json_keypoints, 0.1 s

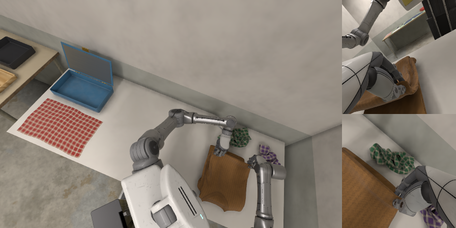R 722 -53 935, -14 -13 -98, 65 73 -19, 2, tips 18 45 132, 24 63 135, 6 63 135, -11 58 131. L 556 124 935, -19 -18 -97, 55 80 -26, 3, tips 18 -44 133, 24 -63 135, 6 -63 135, -11 -59 132. Base. Camera 23 52 1982, 31 37 -87, 89 -43 14
{"right": {"points": [739.0, -37.8, 1052.9, 715.1, -61.5, 937.2, 729.6, -45.2, 933.0], "thumb": [17.7, 44.6, 132.5], "index": [24.1, 62.8, 135.0], "middle": [6.5, 63.2, 135.3], "ring": [-11.1, 57.7, 131.4]}, "left": {"points": [579.5, 145.3, 1050.9, 562.6, 133.1, 932.2, 550.2, 115.0, 938.0], "thumb": [17.5, -43.9, 133.1], "index": [24.0, -62.7, 135.4], "middle": [6.1, -62.9, 135.1], "ring": [-11.1, -59.2, 131.6]}, "base": [0.0, 0.0, 0.000]}

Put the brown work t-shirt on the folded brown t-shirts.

{"right": {"points": [753.6, -24.8, 1034.7, 730.4, -47.7, 918.8, 743.5, -33.0, 915.0], "thumb": [18.7, 61.7, 125.4], "index": [22.9, 50.9, 130.4], "middle": [6.0, 55.5, 131.8], "ring": [-11.2, 57.6, 131.4]}, "left": {"points": [593.6, 160.3, 1032.5, 575.7, 145.5, 914.4, 564.8, 129.6, 919.7], "thumb": [19.3, -62.6, 125.4], "index": [22.5, -49.6, 130.4], "middle": [5.9, -56.2, 132.2], "ring": [-11.1, -57.5, 130.9]}}
